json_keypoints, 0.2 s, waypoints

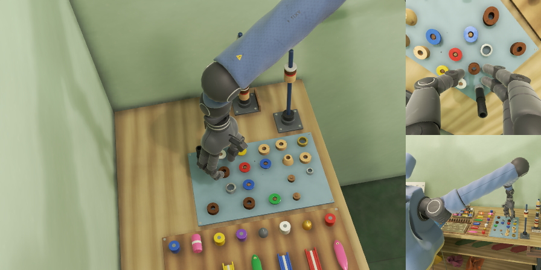R 720 -570 52, 0 1 -100, 74 67 1, 37, tips 0 -30 176, 15 29 178, -15 29 178. Base. Camera 696 201 1220, 5 -60 -80, -99 6 -11
{"arm": {"points": [719.4, -570.7, 171.8, 698.8, -589.0, 51.6, 741.2, -551.0, 52.0], "thumb": [0.0, -30.3, 176.3], "index": [15.2, 28.9, 178.1], "middle": [-15.2, 29.4, 177.9]}, "base": [0.0, 0.0, 0.000]}

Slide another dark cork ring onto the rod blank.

{"arm": {"points": [719.5, -570.9, 160.1, 699.0, -589.2, 39.9, 741.3, -551.3, 40.3], "thumb": [0.0, -30.5, 176.4], "index": [15.2, 28.8, 177.7], "middle": [-15.2, 29.2, 177.9]}}
